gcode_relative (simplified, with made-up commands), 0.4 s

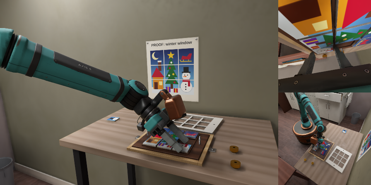R 678 -579 34, -8 -74 -67, 99 -10 0, 54. Camera 93 -699 326, 90 39 -20, 39 -92 -6

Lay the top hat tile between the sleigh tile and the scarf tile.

G91 G1 X12.1 Y21.6 Z35.7 A0.4 B0.1 C5.1 S54.0
